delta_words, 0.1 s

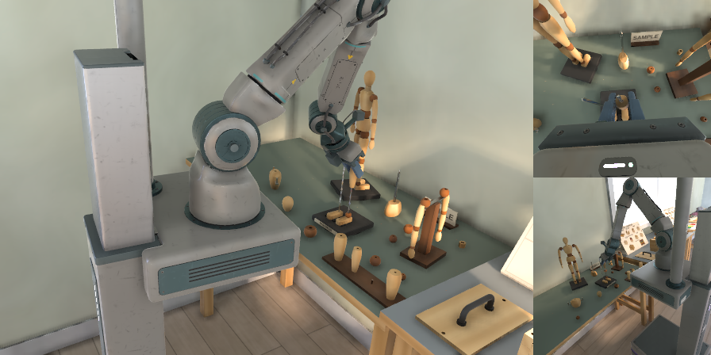R 268 524 1220, 51 79 34, 56 0 -83, 21. Base. Camera 703, 2 41 91, 100 -4 0

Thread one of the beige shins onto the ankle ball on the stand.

R left 1 down 45 near 1 tipaway 0 close 10 B500500500
